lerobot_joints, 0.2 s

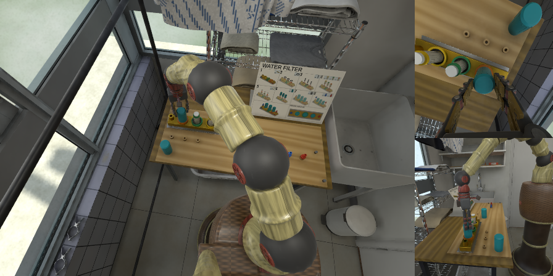R joints -31 50 25 59 0 45 14, 658 374 145, 0 0 -100, -29 96 0, 52. Torso joints 400. Base. Camera 43 201 1069, 44 2 -90, 5 -100 0
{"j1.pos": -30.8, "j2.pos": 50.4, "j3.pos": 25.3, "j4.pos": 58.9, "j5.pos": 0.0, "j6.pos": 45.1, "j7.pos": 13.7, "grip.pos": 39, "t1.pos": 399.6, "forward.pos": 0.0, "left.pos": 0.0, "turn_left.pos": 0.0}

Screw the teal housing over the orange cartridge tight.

{"j1.pos": -30.7, "j2.pos": 50.5, "j3.pos": 25.2, "j4.pos": 58.8, "j5.pos": 0.0, "j6.pos": 45.2, "j7.pos": 39.7, "grip.pos": 35, "t1.pos": 399.6, "forward.pos": 0.1, "left.pos": 0.1, "turn_left.pos": 0.0}
